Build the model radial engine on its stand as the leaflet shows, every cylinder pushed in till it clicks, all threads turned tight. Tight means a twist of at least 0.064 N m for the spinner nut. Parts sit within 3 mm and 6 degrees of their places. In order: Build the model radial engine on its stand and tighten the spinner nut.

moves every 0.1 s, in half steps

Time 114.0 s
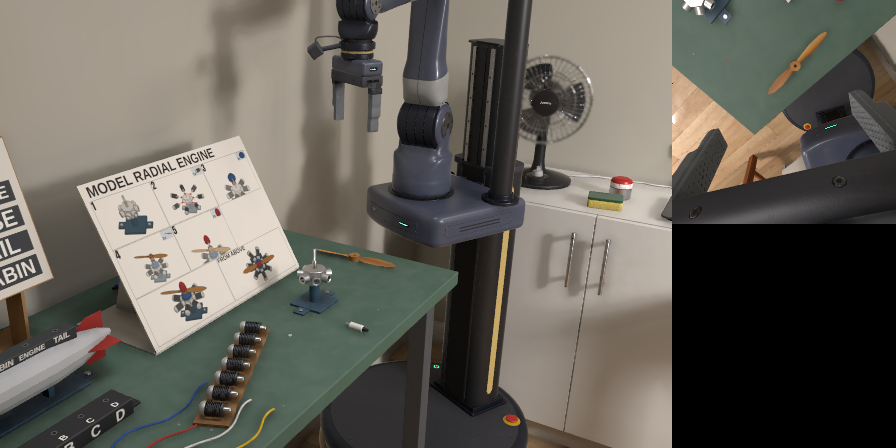C521 R510582606500600500447500585110e553505676

R499500502
B499502498
B495507493
B490515486
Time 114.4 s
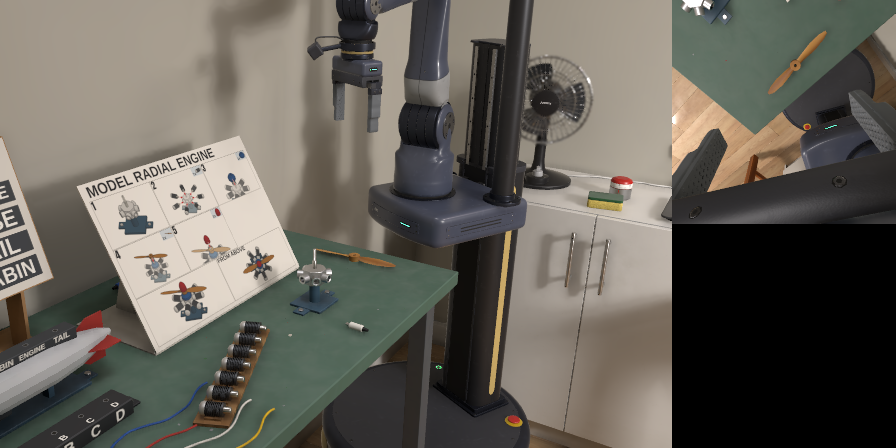C521 R510583606500600500448500586110e554505675

B485522478
B481529471
B477536465
B474542460
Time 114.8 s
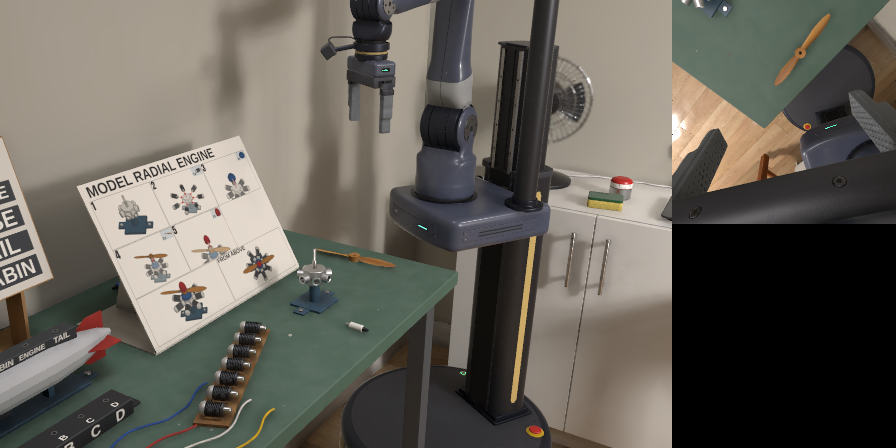C521 R518582604500600500457500590110e566505670

B471547455
B468551450
B466555447
B465558445
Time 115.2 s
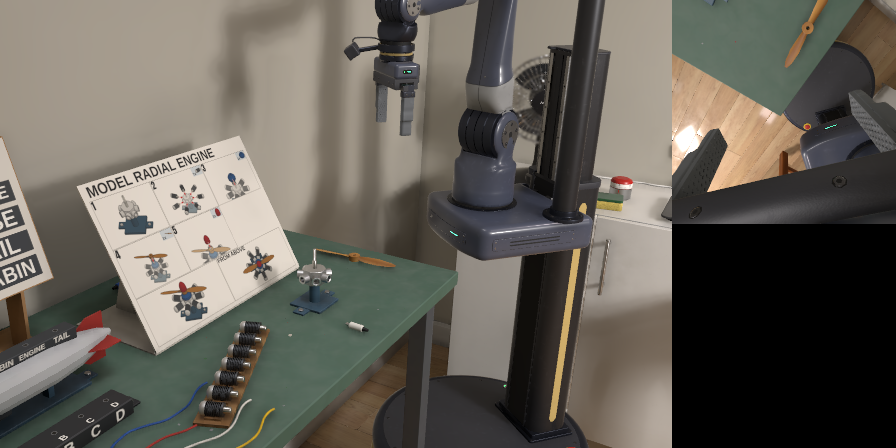C521 R530582600500600500471500596110e587505659

B464559443
B464560442
B464559443
B465558444
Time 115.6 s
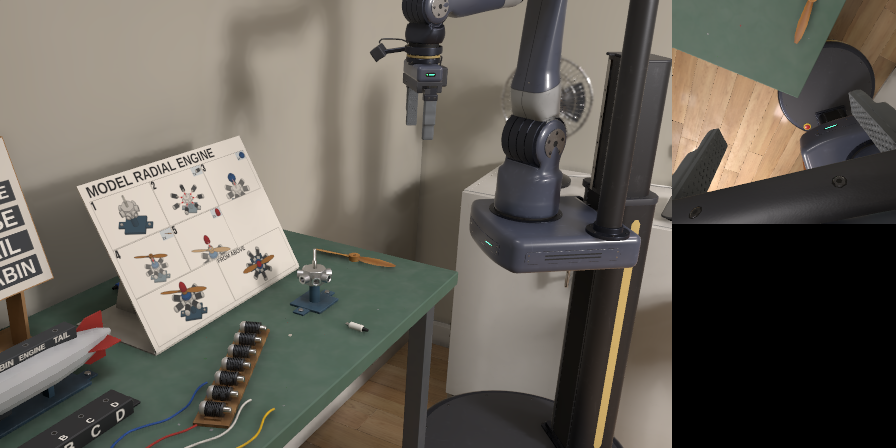C521 R542582594500600500488500599110e608505641

B466556446
B468552450
B470547454
B474542460
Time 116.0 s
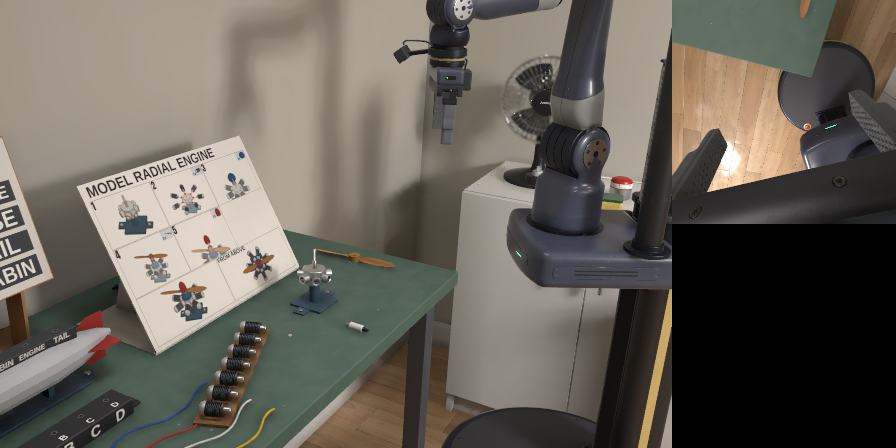C521 R551582587500600500501500600110e625505623

B477536465
B481530470
B485523477
B490516485
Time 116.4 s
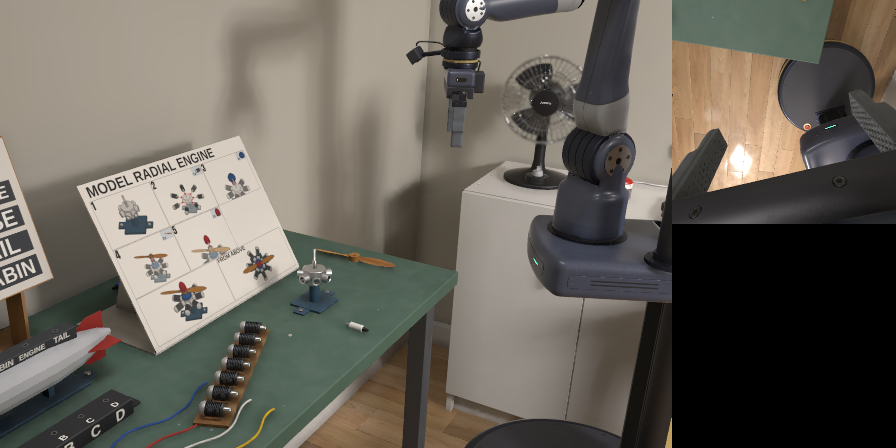C521 R556582582500600500511500599110e633505611

B495508492
B499504496
B502509494
B504519488
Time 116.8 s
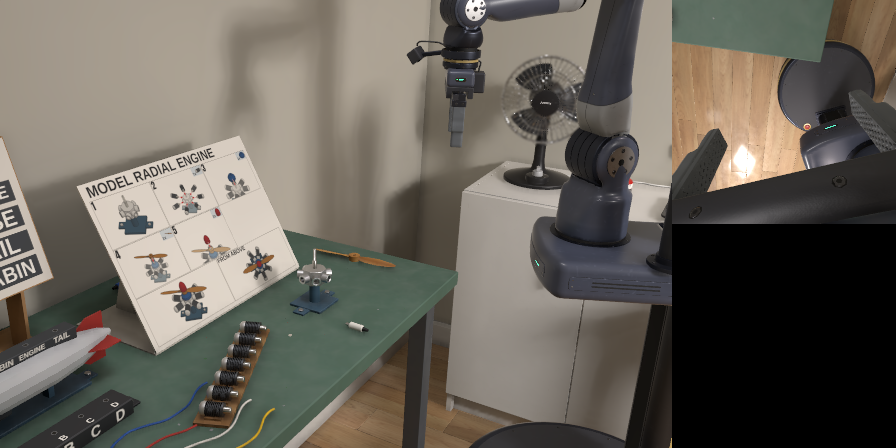C521 R555582581500600500513500599110e633505608

B506529481
B509538475
B511546469
B513552465
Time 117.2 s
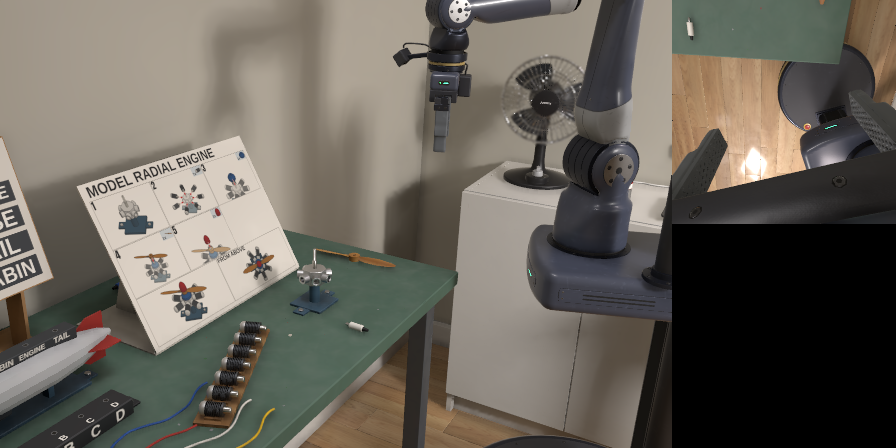C521 R548582573500600500520500598110e628505594

B514558461
B515562458
B516564456
B517565456
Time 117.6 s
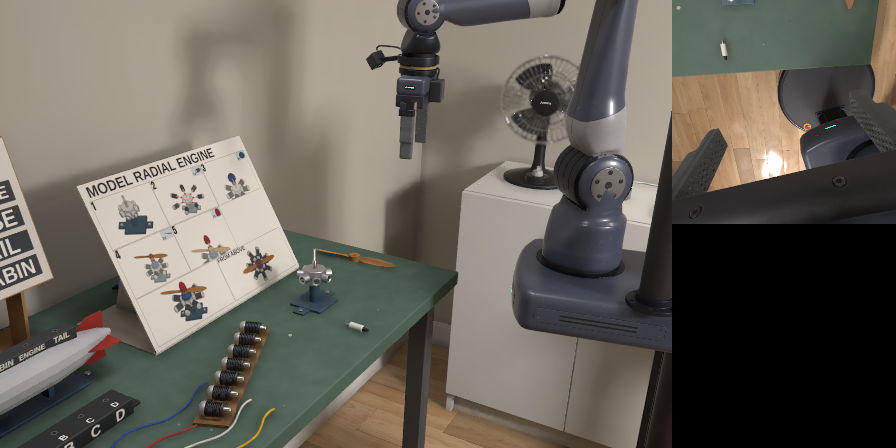C521 R535582560500600500532500595110e616505571

B516565457
B516563457
B515560459
B513554463
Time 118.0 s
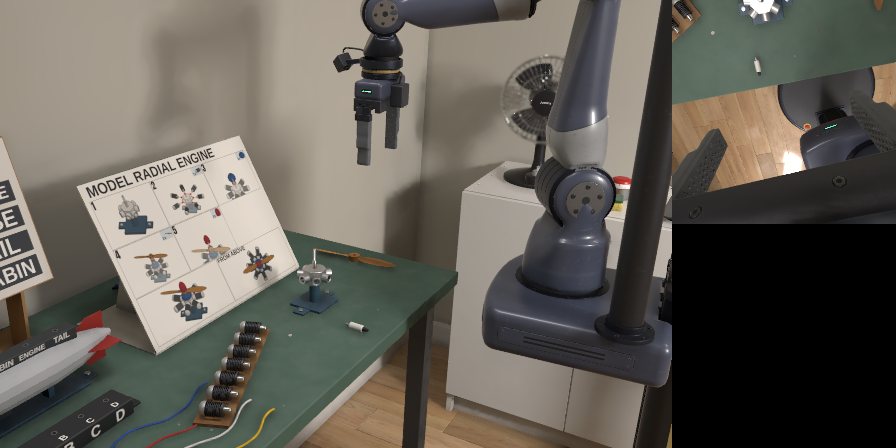C521 R517583549500600500545500589110e601505550

B511548468
B509540473
B508532478
B505523485
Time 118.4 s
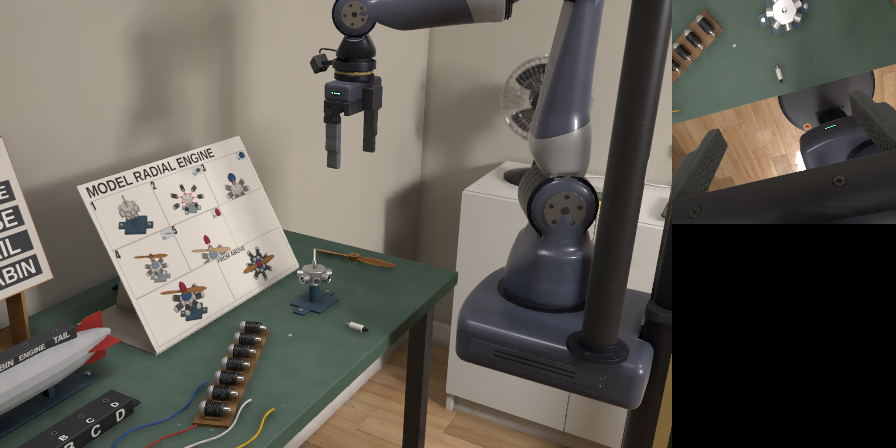C521 R507582543500600500552500586110e590505537

B503513492
hold
hold
hold
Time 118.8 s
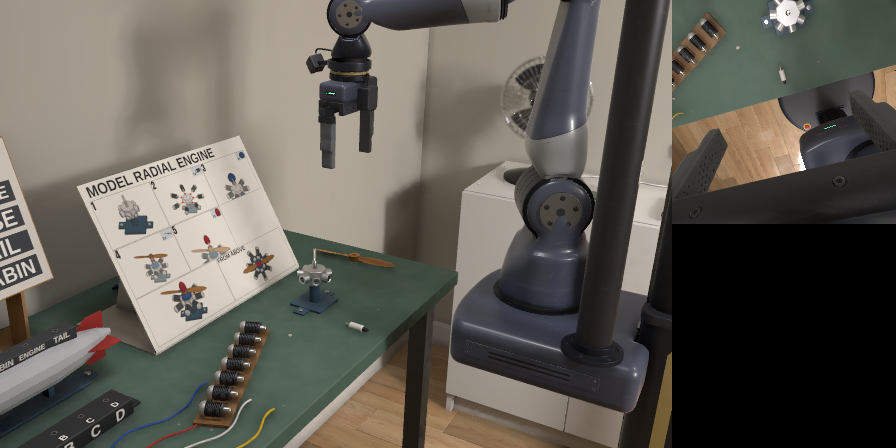C521 R506582543500600500553500585110e588505535

hold
hold
hold
R492510499500498500460
R481524494500496500460
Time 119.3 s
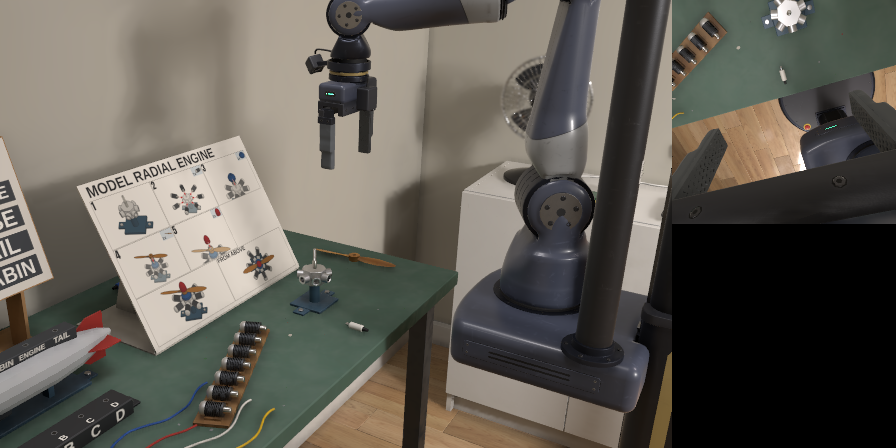C521 R505583543500600500552500585109e587505535

R462548488500492500460
R445568481500486500460
R430584476500480500460
R422592473499476502460
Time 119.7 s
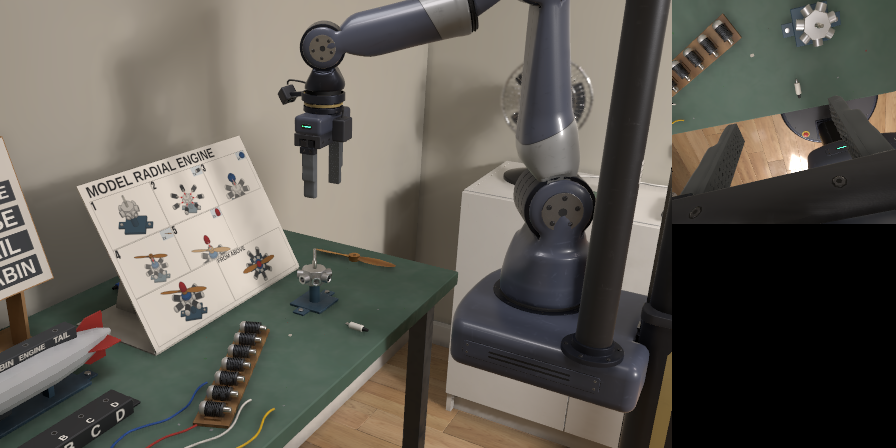C521 R496595539501600500545499589077e572507536

R418598473499472502460
R419598472499472502468
R419600472499474502500
R424598474499476502500
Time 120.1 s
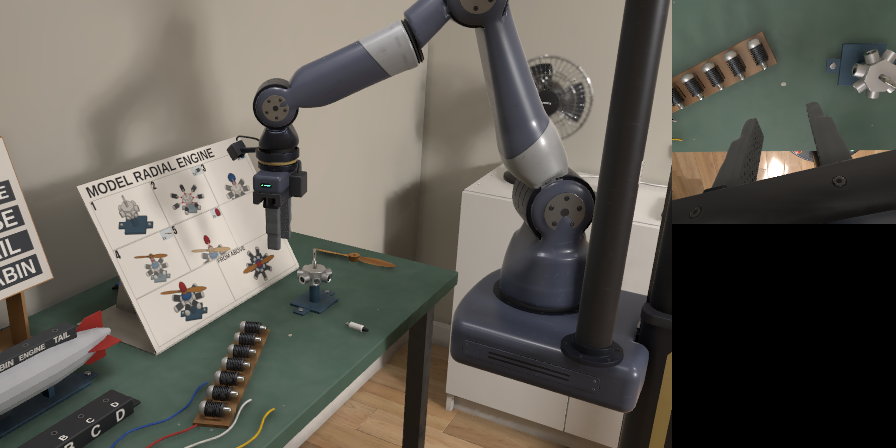C521 R476619532501600500524500597037e547516534

R437590479499480502500
R452576484499484502500
R473554491499490502500
R492534499
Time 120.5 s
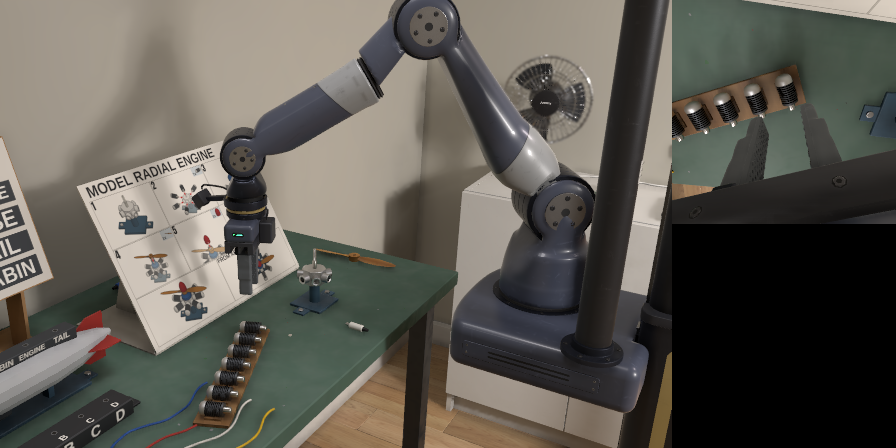C521 R465635529501600500513500599032e532527531

R501516503
hold
R502498501
hold
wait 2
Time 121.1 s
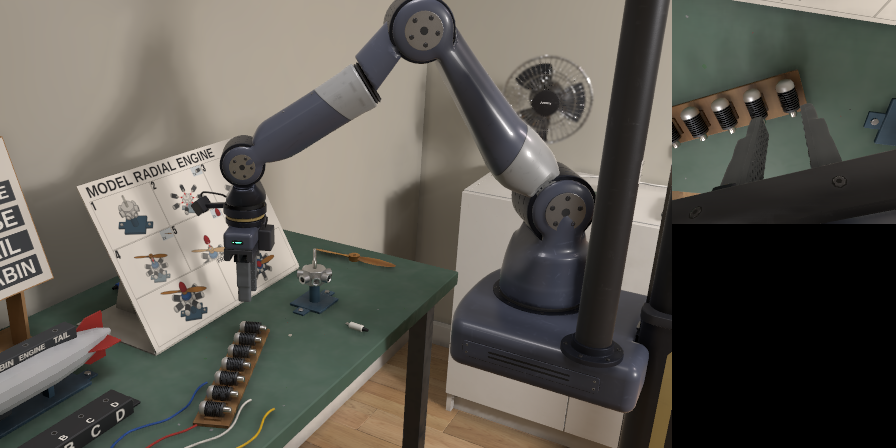C521 R464638529500600500512500599032e531527531

R504498502
R504496502
hold
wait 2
R505524504
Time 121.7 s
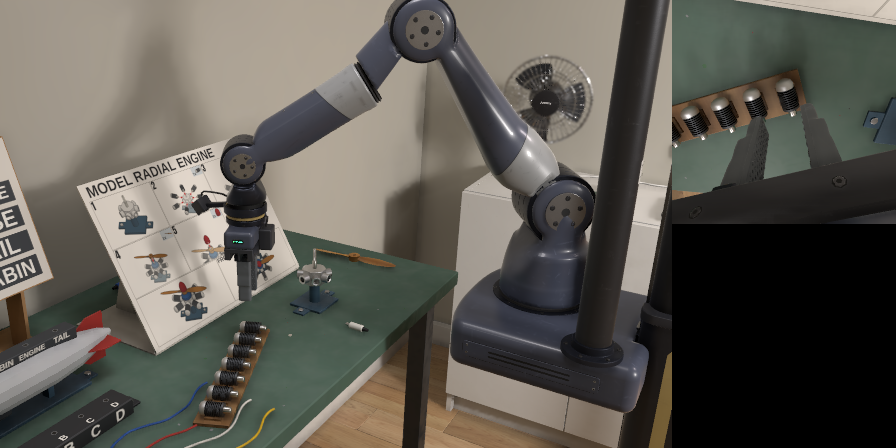C521 R465638529500600500512500599032e531527532

R506550507
R504564506
R503562503
R504550502
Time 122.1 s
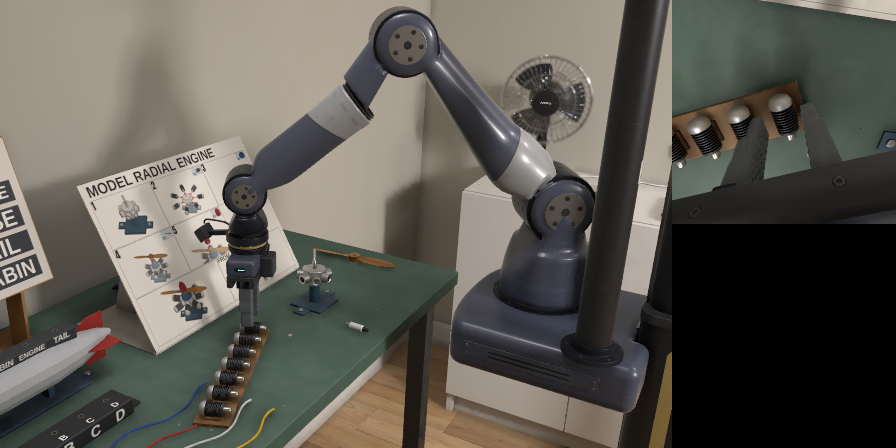C521 R465650530500600500512500599032e526533532

R502534501499500502469
R502516501
hold
hold
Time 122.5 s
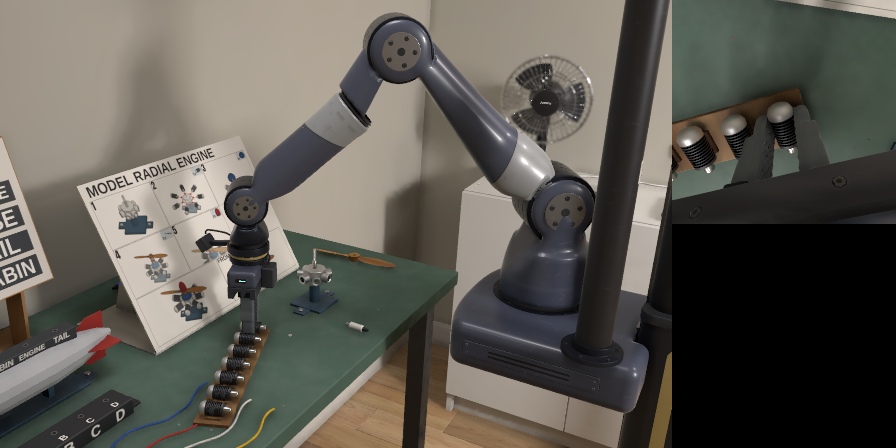C521 R465655530500600500512500599020e523535532

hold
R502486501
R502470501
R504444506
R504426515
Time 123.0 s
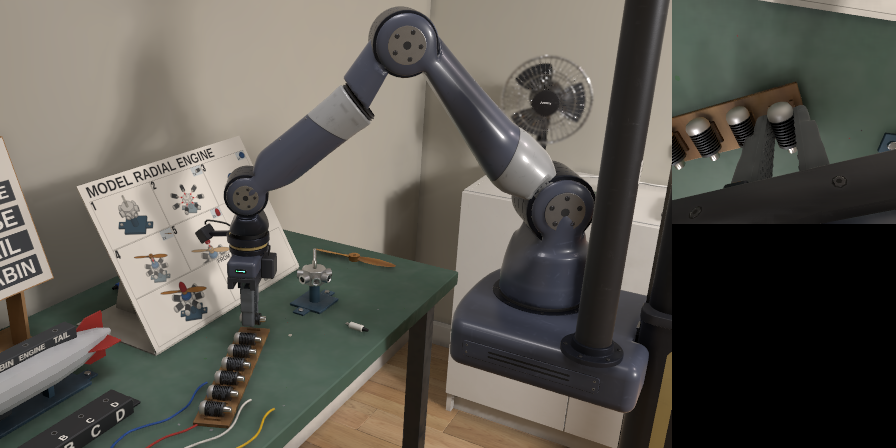C521 R465649530500600500512500599020e527532532

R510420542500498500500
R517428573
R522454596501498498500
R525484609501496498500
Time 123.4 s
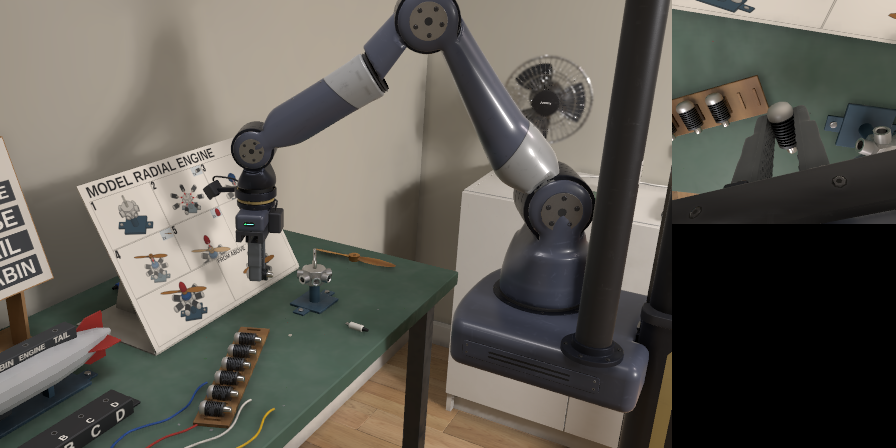C521 R468635544500600500511500599020e535524539

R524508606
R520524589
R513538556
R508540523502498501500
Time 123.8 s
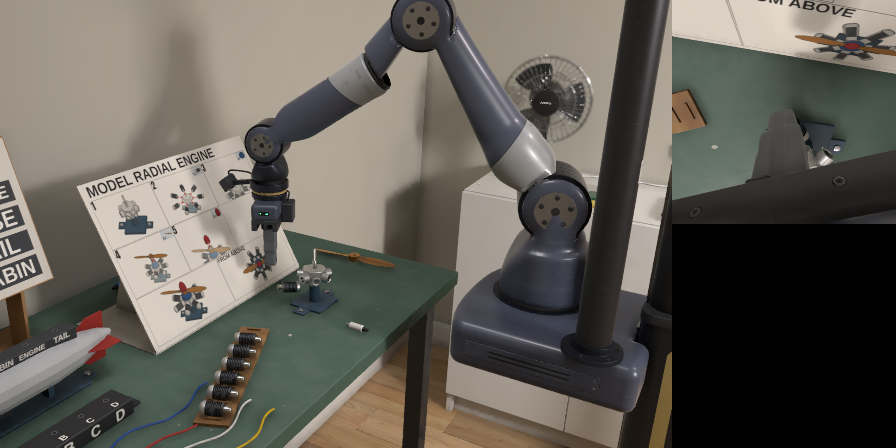C521 R472640563500600499510501600000e534526548

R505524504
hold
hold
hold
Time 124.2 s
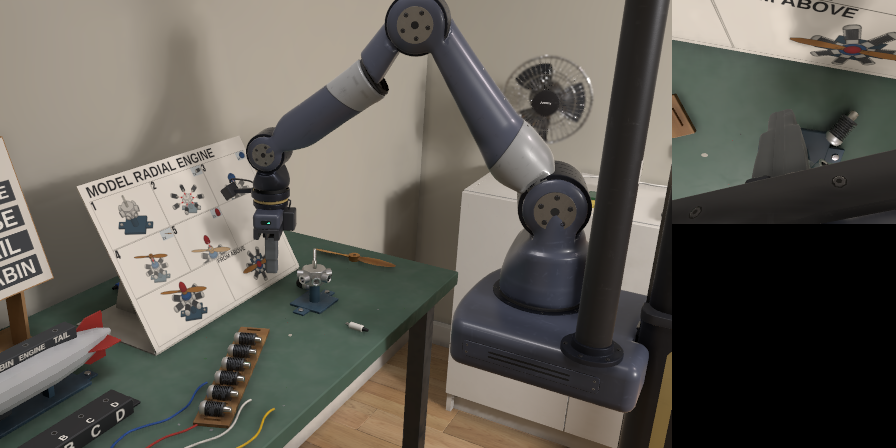C521 R472643563500600500509500600000e533527548

hold
R502486501500500500510
R502472501
R502454501
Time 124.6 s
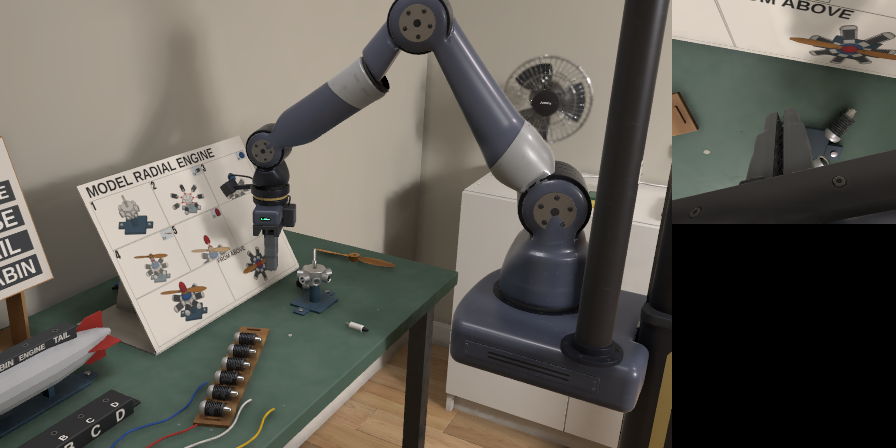C521 R472640563500600500509500600009e534526548

R506446502500494500523
R513456510500462500500
R521472518500426500500
R525488522500410500500
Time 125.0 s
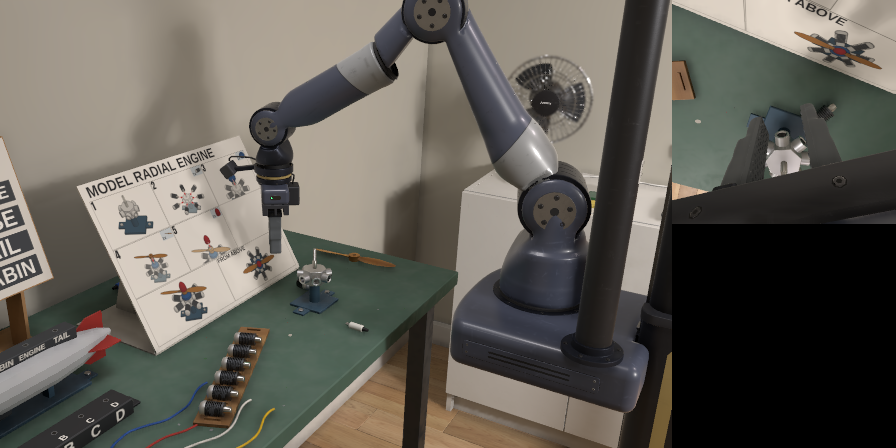C521 R474631565500600500480500598032e540522548

R528500521500408500500
R524504519500410500500
R523506518500410500500
R523508518500410500500
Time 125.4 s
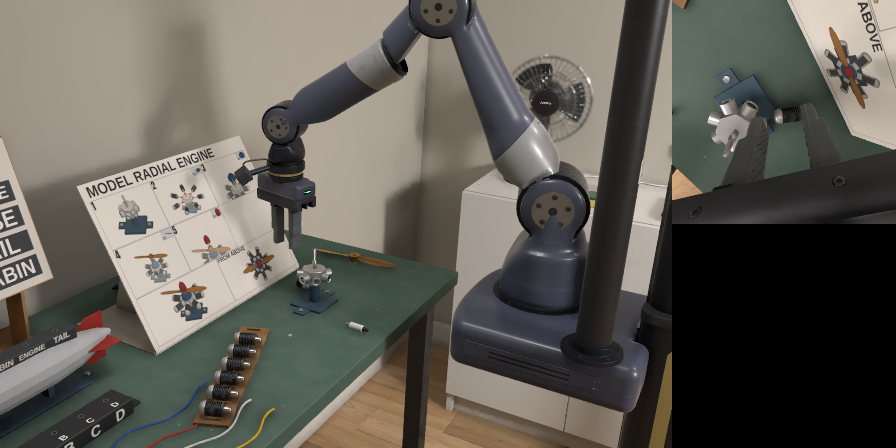C521 R479632569500600500423500563032e543520549

R524510519500408500500
R523512518500410500500
R523514518500410500500
R521524518500412500500
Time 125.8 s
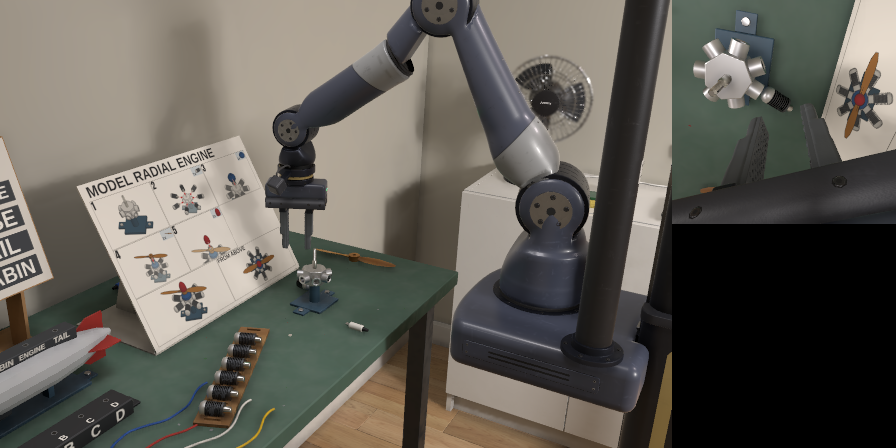C521 R484635574500600500400500500032e544520552

R518536514500418500500
R511546509500452500500
R505550504500484500500
R502542501
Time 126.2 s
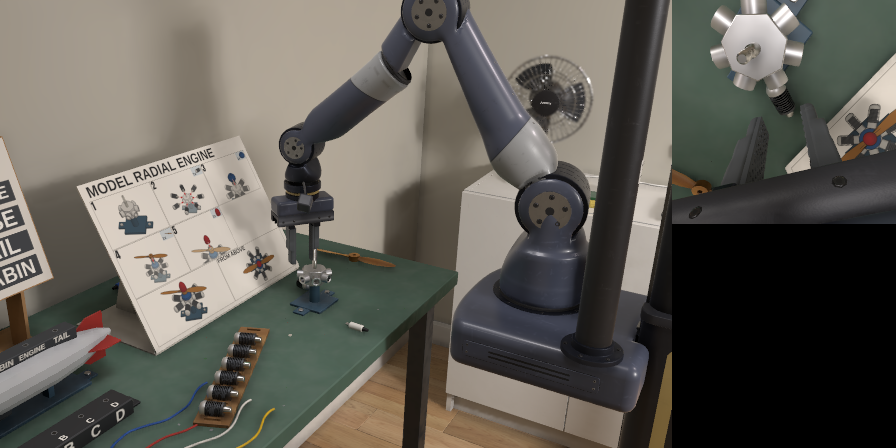C521 R486644576500600500407500463032e540523554

R501530498
R503514499
hold
hold
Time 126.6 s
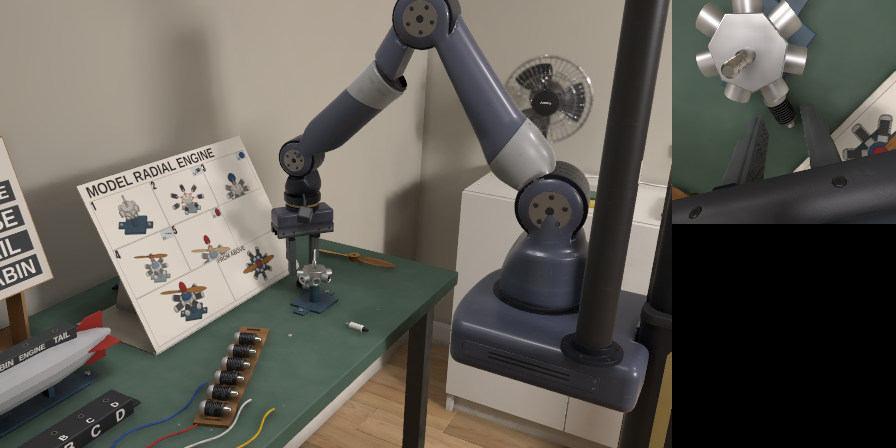C521 R486648576500600500407500463032e537525555

hold
R503506497488490497500
R506516496475482492500
R508520497472482488500
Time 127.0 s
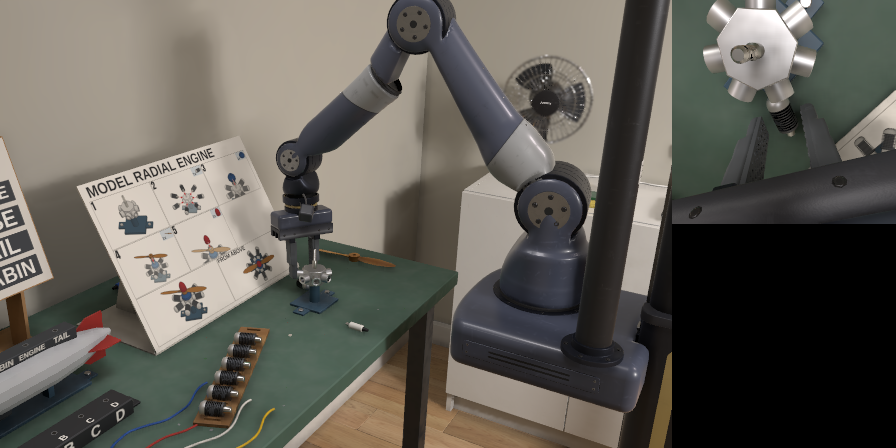C521 R487651575505599489411500455032e535528558

R508520497477484488500
R505524498488490493500
R503524499496496498469
R503514499
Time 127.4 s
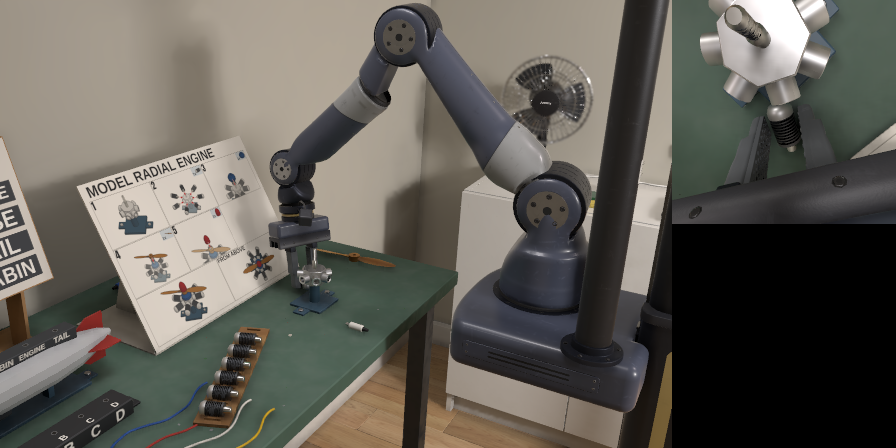C521 R488656575510598481414500450023e531533562

hold
hold
R502498501
R501488503
R499472506
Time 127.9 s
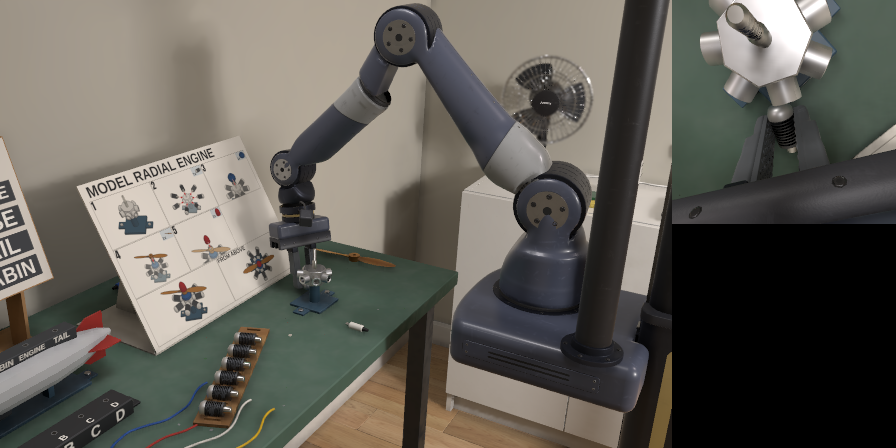C521 R488655575510598481414500450020e531533562

R498444510
R497420512502496501500
R501398509506486502500
R506390501507478505500
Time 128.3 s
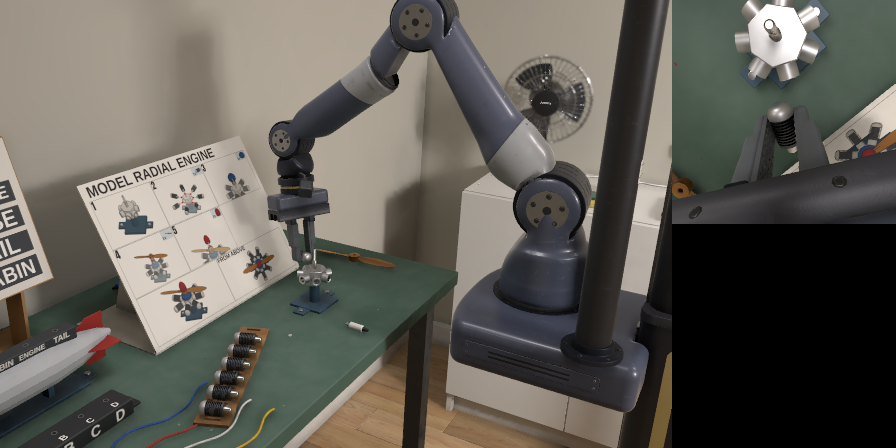C521 R487639577510598484416500446020e539525559

R526404474508474506500
R548428449510470507500
R566460428509468508500
R574490419509468510500
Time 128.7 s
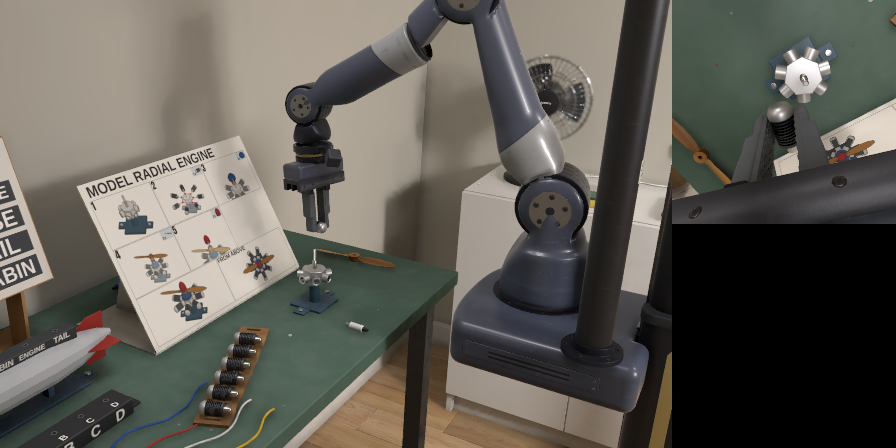C521 R496623567507600493430500429020e555513548

R576512415509470510500
R569528421507472509500
R543558451504478506500
R517582481502486505500
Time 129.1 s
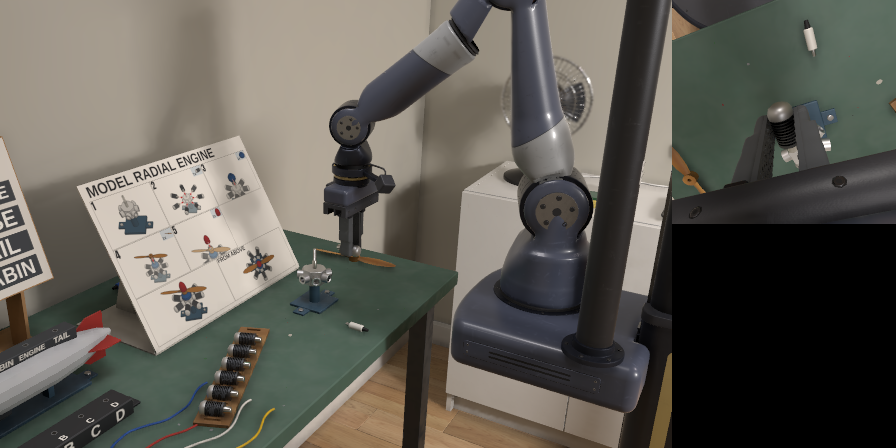C521 R509630551501600500446500416020e564509540

R503578497501494503500
R499558502
R497534503
R496518505
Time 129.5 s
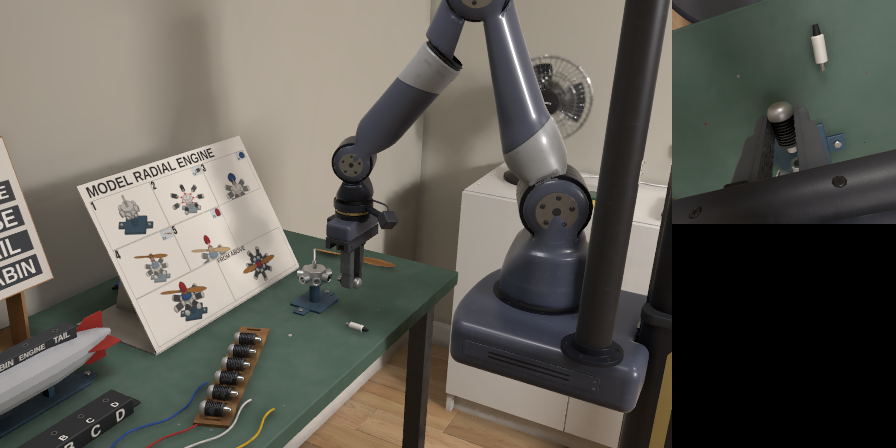C521 R509644551500600500449500414020e553513542

R496506505
hold
R502498501
hold
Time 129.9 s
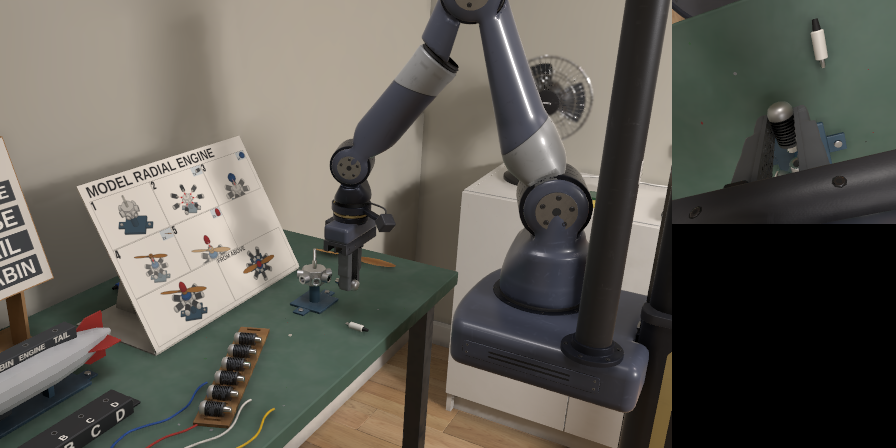C521 R508645552500600500449500414020e552514542

R499498502
R491498505
R485500509500502500500
R489500506
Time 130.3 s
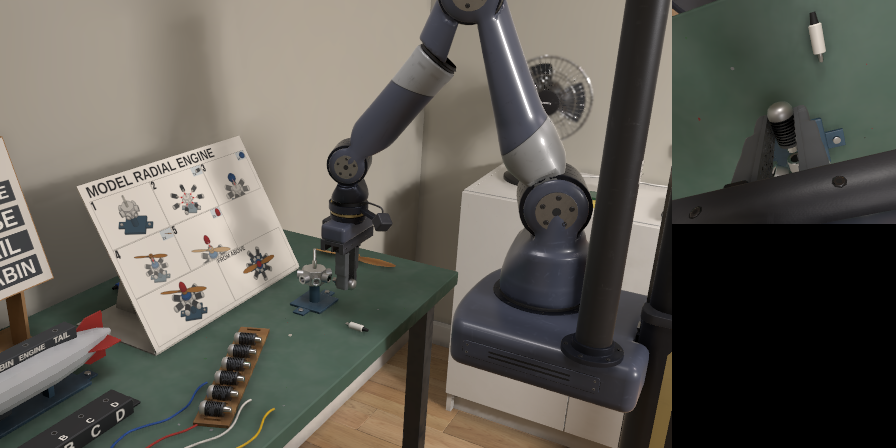C521 R507644552500600500448500415020e551514543

hold
hold
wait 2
R501498503
R498498504
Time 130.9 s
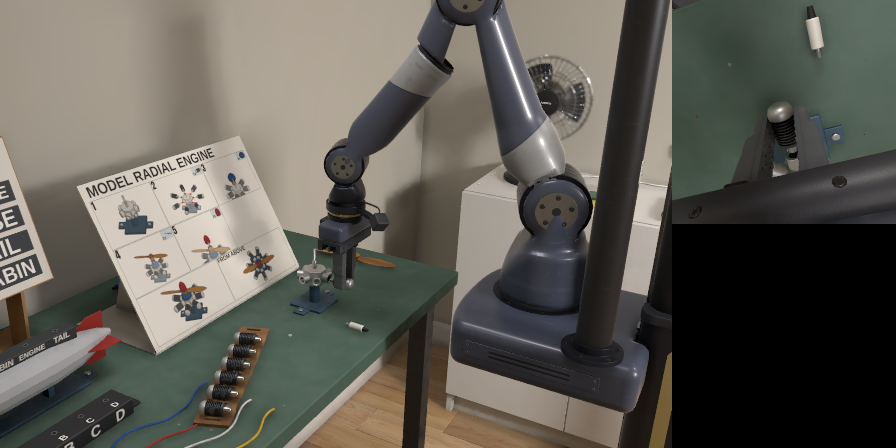C521 R506644553500600500448500415020e551515543

R496498505
R494500504
R491500507
R488500508
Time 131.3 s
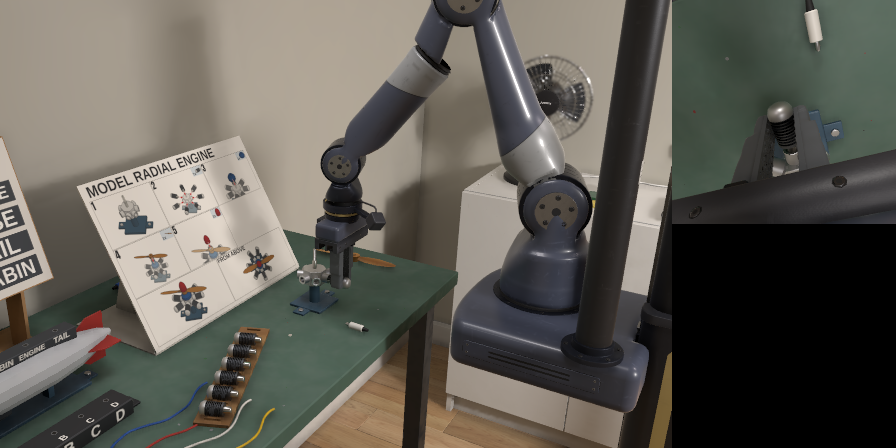C521 R504645554500600500448500415020e550515544

R487498510
R490498509
R487498510
R484498511
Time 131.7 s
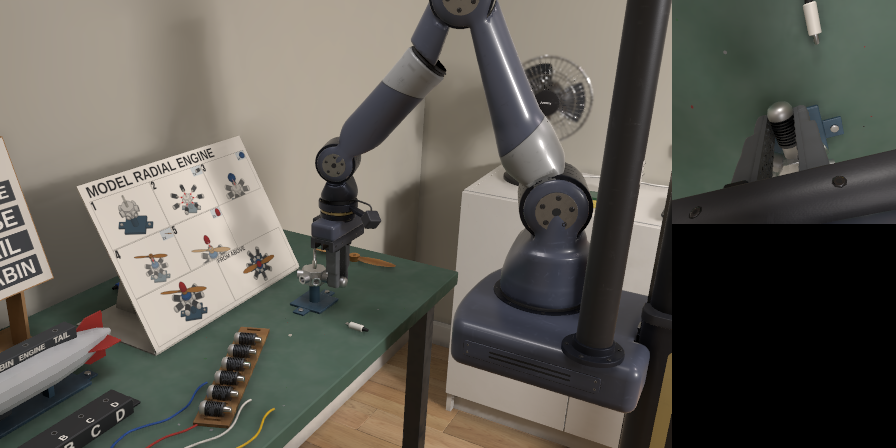C521 R503644555501600499448500415020e548516544

R484498511
hold
R491498507
R497498503
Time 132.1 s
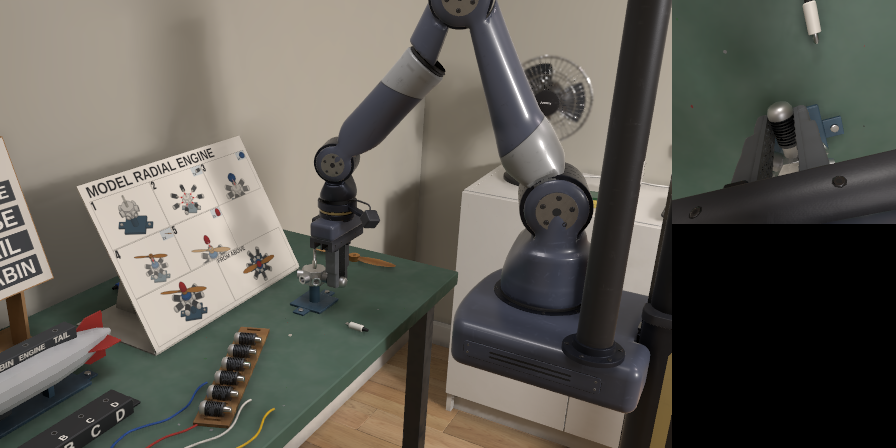C521 R503645555502600499448500415020e548516544

R502498501
R505498498
R505498498
hold
